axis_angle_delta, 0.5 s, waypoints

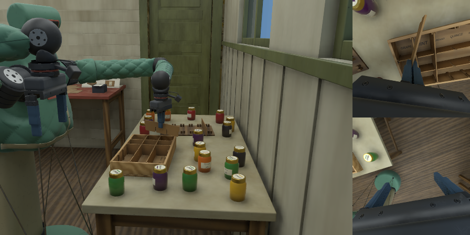R 484 -625 314, 0 0 -100, 0 -100 0, 110. L 642 25 128, 0 0 -100, -42 -91 -1, 2. Base. Camera 894 -1302 526, -13 96 -26, 99 14 0

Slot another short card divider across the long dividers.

right position: 0.0 0.0 0.0; rotation: -0.15 -0.99 0.06 0.1
left position: -4.3 -14.4 -0.1; rotation: -0.01 0.00 1.00 25.8; gripper: 0.0
base: 0.0 0.0 0.0
